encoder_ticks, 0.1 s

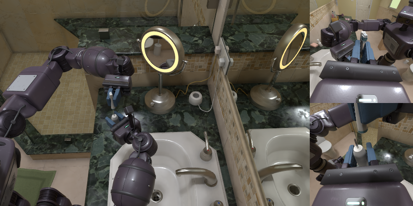R joints 103 22 -60 75 -24 62 -73, 552 231 307, -66 74 -14, 74 67 1, 28. L joints 63 88 -25 106 0 66 -76, 559 247 393, -20 -98 1, -98 20 -5, 11. Torso joints 169. Camera 672 -345 1087, 4 64 -77, 100 -5 1
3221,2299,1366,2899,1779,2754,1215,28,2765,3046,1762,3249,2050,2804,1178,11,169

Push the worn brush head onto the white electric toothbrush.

3221,2300,1366,2899,1779,2753,1215,0,2777,3035,1760,3263,2039,2783,1180,1,169
